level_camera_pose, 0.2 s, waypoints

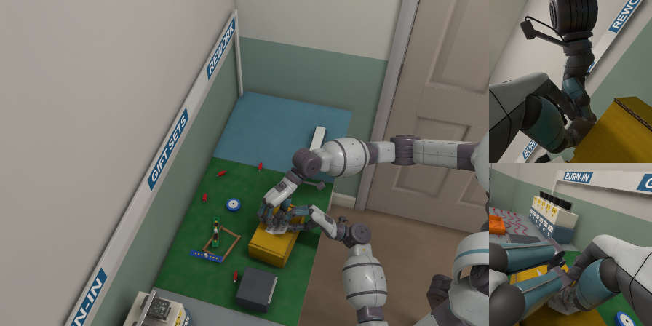R 22 1579 944, -20 91 -36, -83 -35 -43, 1, tips 23 49 152, 30 70 155, 6 71 154. L 77 1559 926, -96 27 -6, 28 93 -26, 19, tips 22 -38 154, 30 -77 155, 5 -78 155. Camera 1686, -4 79 61, 100 5 0
R505895486480591464417465457001t500500500i500500500m500500500 L519890481404527494528593474019t500500500i500500500m500500500

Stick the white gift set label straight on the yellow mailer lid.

R505897486481591464417465457012t497490503m500500501 L519890482404528494528592474017t499498499
